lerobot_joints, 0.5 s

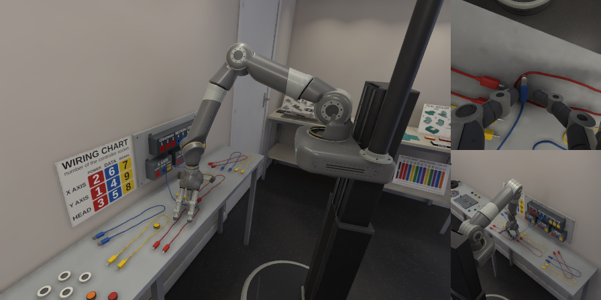R joints 13 65 25 101 -64 31 -49, 569 65 848, 0 0 -100, -4 100 0, 20, tips 0 -23 176, 30 125 157, 0 21 178, -30 125 157. Torso joints 950. Base. Camera 250 907 1523, 19 -89 -41, -97 -23 6
{"j1.pos": 13.3, "j2.pos": 65.2, "j3.pos": 24.7, "j4.pos": 101.4, "j5.pos": -64.5, "j6.pos": 31.3, "j7.pos": -49.3, "grip.pos": 13, "thumb_x.pos": 0.0, "thumb_y.pos": -22.9, "thumb_z.pos": 176.3, "index_x.pos": 30.3, "index_y.pos": 124.7, "index_z.pos": 156.8, "middle_x.pos": 0.0, "middle_y.pos": 20.7, "middle_z.pos": 177.8, "ring_x.pos": -30.3, "ring_y.pos": 124.7, "ring_z.pos": 157.1, "t1.pos": 949.7, "forward.pos": 0.0, "left.pos": 0.0, "turn_left.pos": 0.0}

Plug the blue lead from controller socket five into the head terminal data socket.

{"j1.pos": 13.1, "j2.pos": 66.3, "j3.pos": 24.3, "j4.pos": 100.7, "j5.pos": -64.7, "j6.pos": 30.8, "j7.pos": -49.4, "grip.pos": 5, "thumb_x.pos": 0.0, "thumb_y.pos": -16.7, "thumb_z.pos": 175.3, "index_x.pos": 30.3, "index_y.pos": 124.9, "index_z.pos": 156.6, "middle_x.pos": 0.0, "middle_y.pos": 13.4, "middle_z.pos": 177.9, "ring_x.pos": -30.3, "ring_y.pos": 124.8, "ring_z.pos": 157.1, "t1.pos": 949.5, "forward.pos": 0.2, "left.pos": 0.0, "turn_left.pos": 0.0}
